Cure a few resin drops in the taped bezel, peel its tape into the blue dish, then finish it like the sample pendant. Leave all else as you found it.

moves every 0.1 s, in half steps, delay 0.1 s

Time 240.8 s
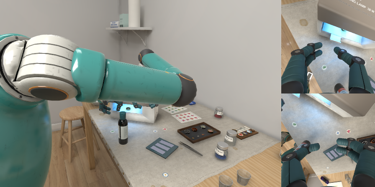C520 R507586440500600500596500528039t500471630i512527631m488527631e528541370 L466596456519583553598481496029t500524646i512477647m488477647e385536449

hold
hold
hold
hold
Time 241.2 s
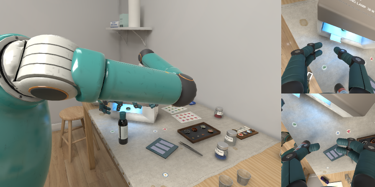C520 R507586440500600500596500528039t500471630i512527631m488527631e528541370 L466596456519583553598481496029t500524646i512477647m488477647e385536449

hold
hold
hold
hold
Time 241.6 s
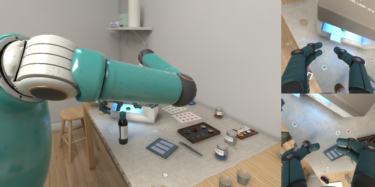C520 R507586440500600500596500528039t500471630i512527631m488527631e528541370 L466596456519583553598481496029t500524646i512477647m488477647e385536449

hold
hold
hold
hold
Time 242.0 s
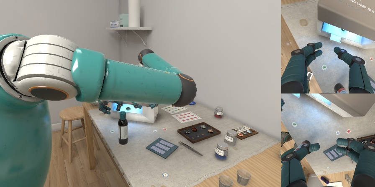C520 R507586440500600500596500528039t500471630i512527631m488527631e528541370 L466596456519583553598481496029t500524646i512477647m488477647e385536449

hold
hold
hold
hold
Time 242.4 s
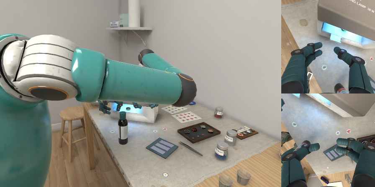C520 R507586440500600500596500528039t500471630i512527631m488527631e528541370 L466596456519583553598481496029t500524646i512477647m488477647e385536449

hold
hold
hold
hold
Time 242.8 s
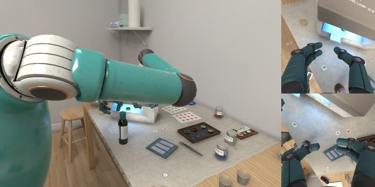C520 R507586440500600500596500528039t500471630i512527631m488527631e528541370 L466596456519583553598481496029t500524646i512477647m488477647e385536449

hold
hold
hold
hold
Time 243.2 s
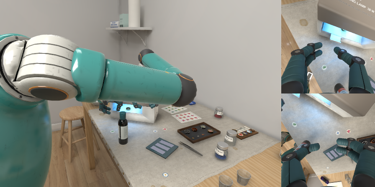C520 R507586440500600500596500528039t500471630i512527631m488527631e528541370 L466596456519583553598481496029t500524646i512477647m488477647e385536449

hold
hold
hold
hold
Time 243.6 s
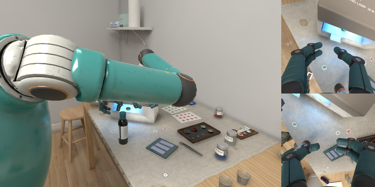C520 R507586440500600500596500528039t500471630i512527631m488527631e528541370 L466596456519583553598481496029t500524646i512477647m488477647e385536449

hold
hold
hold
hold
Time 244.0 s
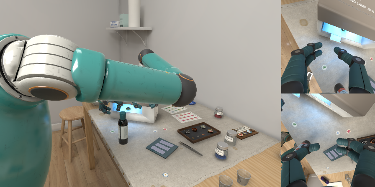C520 R507586440500600500596500528039t500471630i512527631m488527631e528541370 L466596456519583553598481496029t500524646i512477647m488477647e385536449

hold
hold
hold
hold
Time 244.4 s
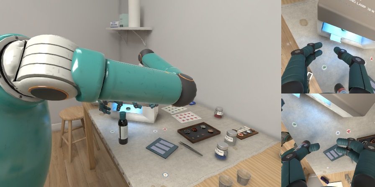C520 R507586440500600500596500528039t500471630i512527631m488527631e528541370 L466596456519583553598481496029t500524646i512477647m488477647e385536449

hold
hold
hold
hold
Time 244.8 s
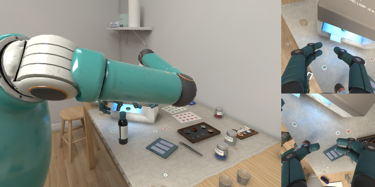C520 R507586440500600500596500528039t500471630i512527631m488527631e528541370 L466596456519583553598481496029t500524646i512477647m488477647e385536449

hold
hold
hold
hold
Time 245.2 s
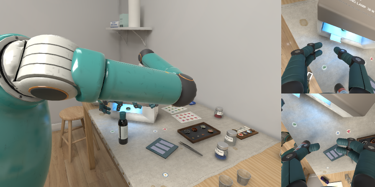C520 R507586440500600500596500528039t500471630i512527631m488527631e528541370 L466596456519583553598481496029t500524646i512477647m488477647e385536449

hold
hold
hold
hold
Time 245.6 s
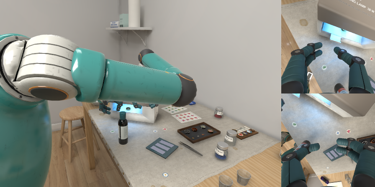C520 R507586440500600500596500528039t500471630i512527631m488527631e528541370 L466596456519583553598481496029t500524646i512477647m488477647e385536449

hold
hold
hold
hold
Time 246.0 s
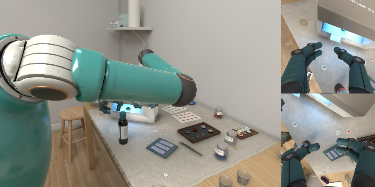C520 R507586440500600500596500528039t500471630i512527631m488527631e528541370 L466596456519583553598481496029t500524646i512477647m488477647e385536449

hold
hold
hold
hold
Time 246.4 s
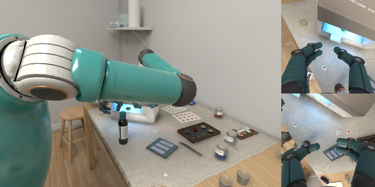C520 R507586440500600500596500528039t500471630i512527631m488527631e528541370 L466596456519583553598481496029t500524646i512477647m488477647e385536449

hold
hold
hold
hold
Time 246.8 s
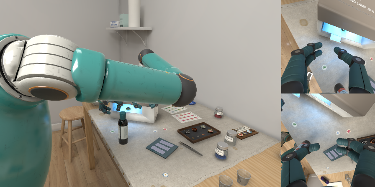C520 R507586440500600500596500528039t500471630i512527631m488527631e528541370 L466596456519583553598481496029t500524646i512477647m488477647e385536449

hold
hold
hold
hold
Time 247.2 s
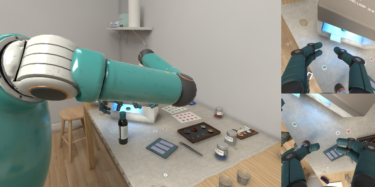C520 R507586440500600500596500528039t500471630i512527631m488527631e528541370 L466596456519583553598481496029t500524646i512477647m488477647e385536449

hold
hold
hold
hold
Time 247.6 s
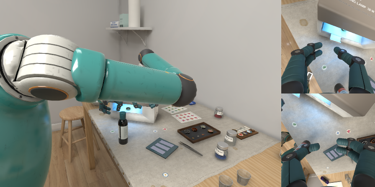C520 R507586440500600500596500528039t500471630i512527631m488527631e528541370 L466596456519583553598481496029t500524646i512477647m488477647e385536449

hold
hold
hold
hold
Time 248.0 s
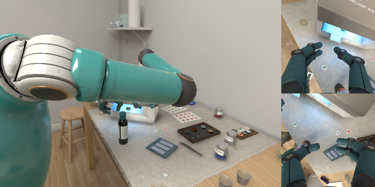C520 R507586440500600500596500528039t500471630i512527631m488527631e528541370 L466596456519583553598481496029t500524646i512477647m488477647e385536449

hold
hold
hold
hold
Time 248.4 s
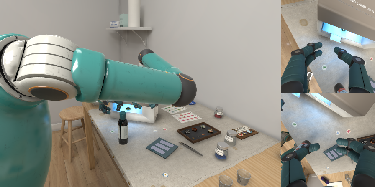C520 R507586440500600500596500528039t500471630i512527631m488527631e528541370 L466596456519583553598481496029t500524646i512477647m488477647e385536449

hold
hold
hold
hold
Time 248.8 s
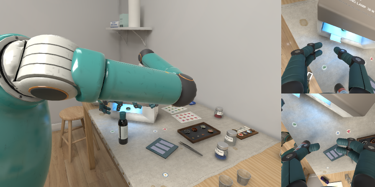C520 R507586440500600500596500528039t500471630i512527631m488527631e528541370 L466596456519583553598481496029t500524646i512477647m488477647e385536449

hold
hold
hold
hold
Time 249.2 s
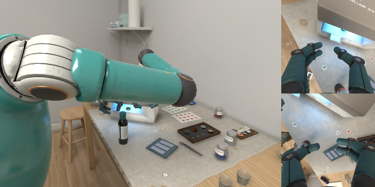C520 R507586440500600500596500528039t500471630i512527631m488527631e528541370 L466596456519583553598481496029t500524646i512477647m488477647e385536449

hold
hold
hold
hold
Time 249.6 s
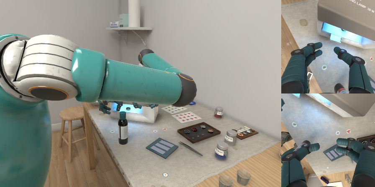C520 R507586440500600500596500528039t500471630i512527631m488527631e528541370 L466596456519583553598481496029t500524646i512477647m488477647e385536449

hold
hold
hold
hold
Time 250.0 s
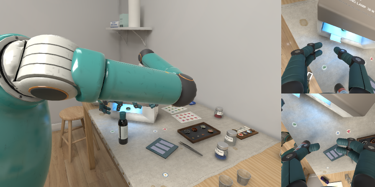C520 R507586440500600500596500528039t500471630i512527631m488527631e528541370 L466596456519583553598481496029t500524646i512477647m488477647e385536449

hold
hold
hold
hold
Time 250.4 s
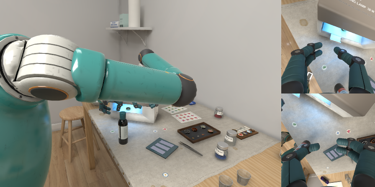C520 R507586440500600500596500528039t500471630i512527631m488527631e528541370 L466596456519583553598481496029t500524646i512477647m488477647e385536449

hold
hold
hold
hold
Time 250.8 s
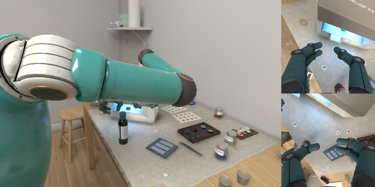C520 R507586440500600500596500528039t500471630i512527631m488527631e528541370 L466596456519583553598481496029t500524646i512477647m488477647e385536449

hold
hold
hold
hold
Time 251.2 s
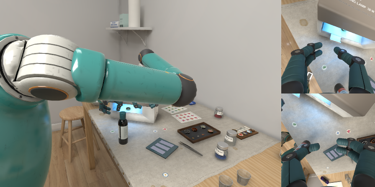C520 R507586440500600500596500528039t500471630i512527631m488527631e528541370 L466596456519583553598481496029t500524646i512477647m488477647e385536449

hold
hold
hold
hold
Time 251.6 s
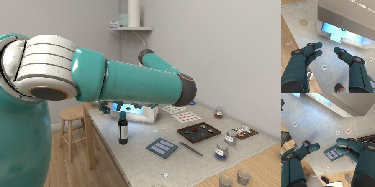C520 R507586440500600500596500528039t500471630i512527631m488527631e528541370 L466596456519583553598481496029t500524646i512477647m488477647e385536449

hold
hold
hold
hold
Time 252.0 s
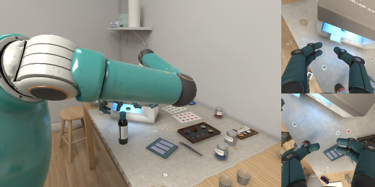C520 R507586440500600500596500528039t500471630i512527631m488527631e528541370 L466596456519583553598481496029t500524646i512477647m488477647e385536449

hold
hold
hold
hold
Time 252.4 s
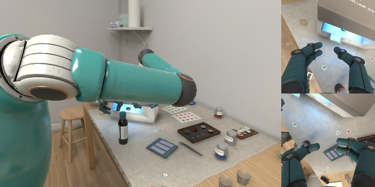C520 R507586440500600500596500528039t500471630i512527631m488527631e528541370 L466596456519583553598481496029t500524646i512477647m488477647e385536449

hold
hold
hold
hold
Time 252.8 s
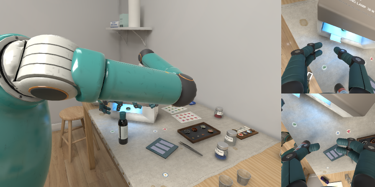C520 R507586440500600500596500528039t500471630i512527631m488527631e528541370 L466596456519583553598481496029t500524646i512477647m488477647e385536449

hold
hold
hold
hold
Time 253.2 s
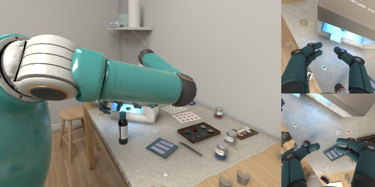C520 R507586440500600500596500528039t500471630i512527631m488527631e528541370 L466596456519583553598481496029t500524646i512477647m488477647e385536449

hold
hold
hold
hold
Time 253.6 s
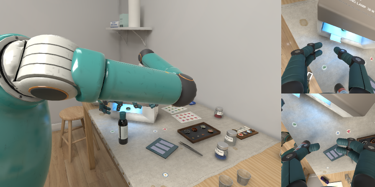C520 R507586440500600500596500528039t500471630i512527631m488527631e528541370 L466596456519583553598481496029t500524646i512477647m488477647e385536449

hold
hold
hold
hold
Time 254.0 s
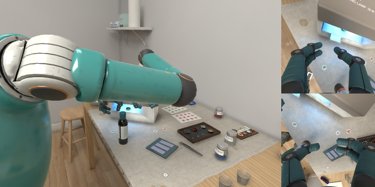C520 R507586440500600500596500528039t500471630i512527631m488527631e528541370 L466596456519583553598481496029t500524646i512477647m488477647e385536449

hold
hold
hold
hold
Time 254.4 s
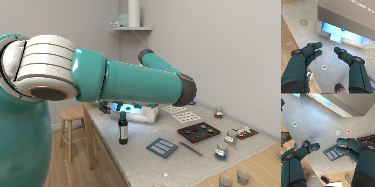C520 R507586440500600500596500528039t500471630i512527631m488527631e528541370 L466596456519583553598481496029t500524646i512477647m488477647e385536449

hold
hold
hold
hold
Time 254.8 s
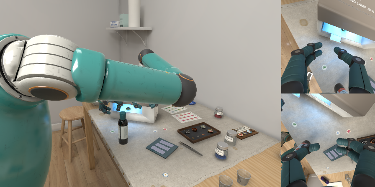C520 R507586440500600500596500528039t500471630i512527631m488527631e528541370 L466596456519583553598481496029t500524646i512477647m488477647e385536449

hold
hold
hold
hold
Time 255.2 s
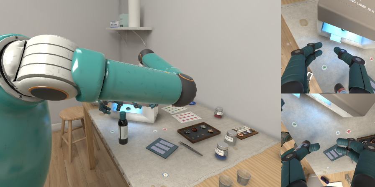C520 R507586440500600500596500528039t500471630i512527631m488527631e528541370 L466596456519583553598481496029t500524646i512477647m488477647e385536449

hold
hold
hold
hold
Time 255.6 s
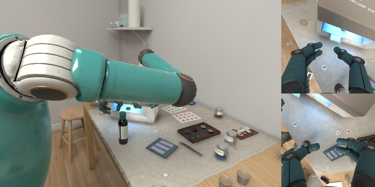C520 R507586440500600500596500528039t500471630i512527631m488527631e528541370 L466596456519583553598481496029t500524646i512477647m488477647e385536449

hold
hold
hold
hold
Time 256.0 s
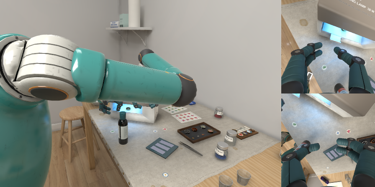C520 R507586440500600500596500528039t500471630i512527631m488527631e528541370 L466596456519583553598481496029t500524646i512477647m488477647e385536449

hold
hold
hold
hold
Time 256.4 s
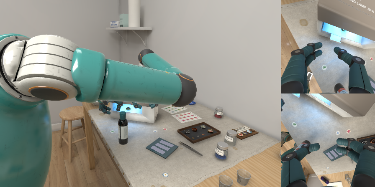C520 R507586440500600500596500528039t500471630i512527631m488527631e528541370 L466596456519583553598481496029t500524646i512477647m488477647e385536449

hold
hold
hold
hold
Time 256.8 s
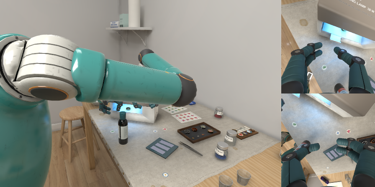C520 R507586440500600500596500528039t500471630i512527631m488527631e528541370 L466596456519583553598481496029t500524646i512477647m488477647e385536449

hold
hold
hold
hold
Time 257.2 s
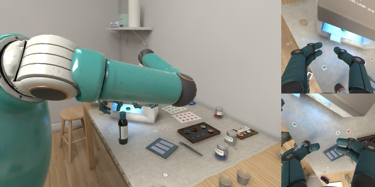C520 R507586440500600500596500528039t500471630i512527631m488527631e528541370 L466596456519583553598481496029t500524646i512477647m488477647e385536449

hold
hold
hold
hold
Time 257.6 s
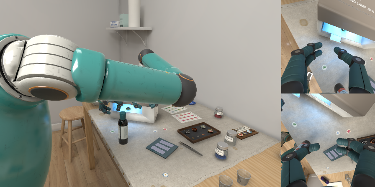C520 R507586440500600500596500528039t500471630i512527631m488527631e528541370 L466596456519583553598481496029t500524646i512477647m488477647e385536449

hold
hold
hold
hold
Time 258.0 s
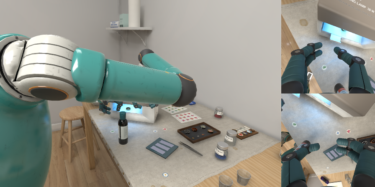C520 R507586440500600500596500528039t500471630i512527631m488527631e528541370 L466596456519583553598481496029t500524646i512477647m488477647e385536449

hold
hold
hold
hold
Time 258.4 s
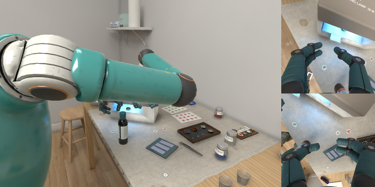C520 R507586440500600500596500528039t500471630i512527631m488527631e528541370 L466596456519583553598481496029t500524646i512477647m488477647e385536449

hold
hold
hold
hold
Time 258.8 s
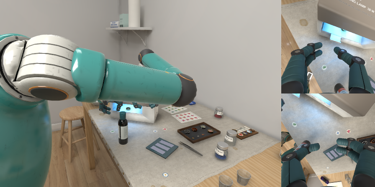C520 R507586440500600500596500528039t500471630i512527631m488527631e528541370 L466596456519583553598481496029t500524646i512477647m488477647e385536449

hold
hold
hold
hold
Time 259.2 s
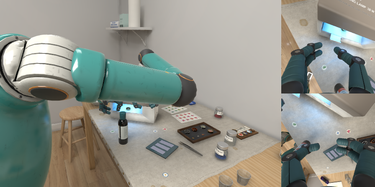C520 R507586440500600500596500528039t500471630i512527631m488527631e528541370 L466596456519583553598481496029t500524646i512477647m488477647e385536449

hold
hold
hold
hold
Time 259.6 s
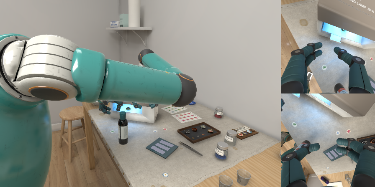C520 R507586440500600500596500528039t500471630i512527631m488527631e528541370 L466596456519583553598481496029t500524646i512477647m488477647e385536449

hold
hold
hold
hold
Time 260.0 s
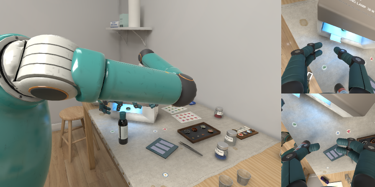C520 R507586440500600500596500528039t500471630i512527631m488527631e528541370 L466596456519583553598481496029t500524646i512477647m488477647e385536449

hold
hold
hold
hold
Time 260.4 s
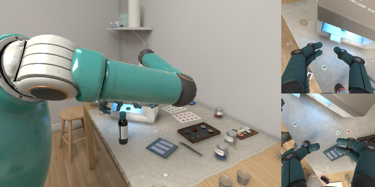C520 R507586440500600500596500528039t500471630i512527631m488527631e528541370 L466596456519583553598481496029t500524646i512477647m488477647e385536449

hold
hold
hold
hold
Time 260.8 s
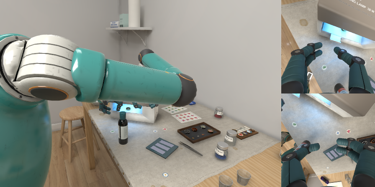C520 R507586440500600500596500528039t500471630i512527631m488527631e528541370 L466596456519583553598481496029t500524646i512477647m488477647e385536449

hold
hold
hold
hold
